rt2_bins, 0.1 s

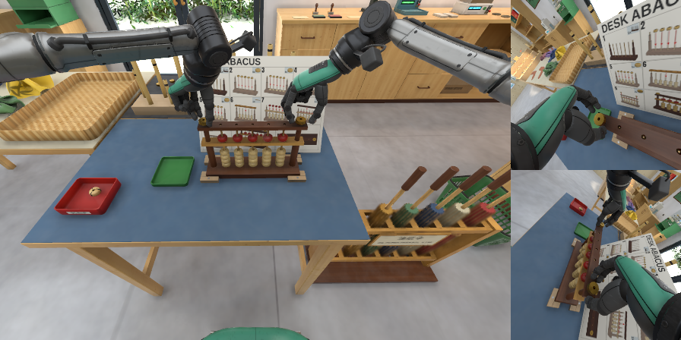R 598 -117 194, 0 -1 -100, 21 98 -1, 35, tips 15 22 124, 24 71 125, 6 72 125, -10 40 66, -22 39 59. L 598 135 194, 1 0 -100, -69 -72 0, 35, tips 15 -22 124, 23 -72 125, 6 -72 125, -10 -40 66, -21 -39 60. Base. Camera 158 0 476, 68 0 -74, 0 -100 0

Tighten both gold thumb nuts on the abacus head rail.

0 128 128 129 129 126 157 163 128 128 128 128 128 128 128 128 128 128 128 128 128 128 128 128 128 128 128 127 158 161 128 128 128 128 128 128 128 128 128 128 128 128 128 128 128 128 128 128
